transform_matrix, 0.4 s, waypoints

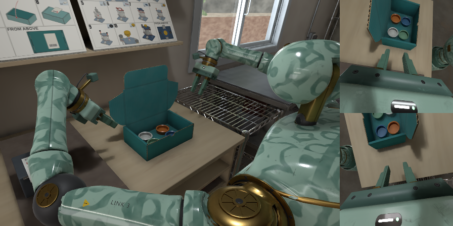R 631 -231 155, -1 48 -88, 100 1 -1, 36. L 615 208 156, 0 -69 -73, -100 0 0, 36. Base. Camera 37 471 521, 65 -59 -47, -66 -75 5
right matrix: -0.004 1.000 -0.011 0.631 0.879 0.009 0.477 -0.231 0.477 -0.007 -0.879 0.155; gripper: 0.036
left matrix: 0.001 -1.000 0.000 0.615 -0.727 -0.001 -0.687 0.208 0.687 0.000 -0.727 0.156; gripper: 0.036
base: 0.000 0.000 0.000

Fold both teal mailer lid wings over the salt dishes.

right matrix: -0.013 1.000 -0.007 0.679 0.877 0.015 0.481 -0.179 0.481 0.000 -0.877 0.151; gripper: 0.034
left matrix: 0.007 -1.000 0.015 0.675 -0.732 -0.016 -0.681 0.193 0.682 -0.006 -0.732 0.151; gripper: 0.030
